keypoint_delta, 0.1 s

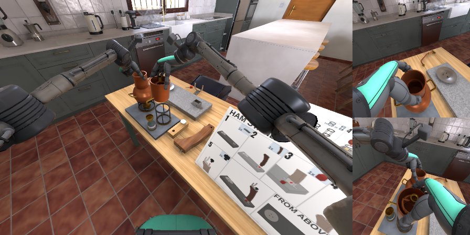R -82 277 504, -38 88 -30, -68 -5 73, 88, tips 15 -7 124, 20 95 126, 4 98 126, -12 95 123, -28 93 108. L -206 305 625, 35 88 32, 68 0 -73, 75, tips 15 -4 125, 24 -93 125, 6 -93 125, -10 -43 56, -22 -41 51. Base. Head 0 38. Camera 1291, 0 71 70, 100 0 0

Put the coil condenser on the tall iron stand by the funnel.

R500499500490499510511500488t501538502i499480501m501481499r501496500 L500500500512499486487500513t500511500i500492500m500490500r500502504l500500503
